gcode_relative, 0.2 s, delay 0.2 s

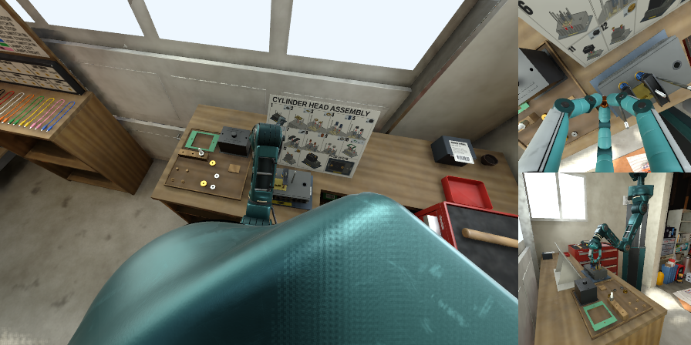R 388 -325 1024, 2 -13 -99, -92 39 -7, 9, tips 0 -13 152, 11 6 152, -11 6 152. Base. Head -39 61. Camera 81 -42 1650, 37 -30 -88, -63 -77 0

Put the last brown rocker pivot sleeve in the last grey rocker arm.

G91 G1 X-33.6 Y-5.2 Z2.2 A-0.1 B0.3 C-6.6 S0.0
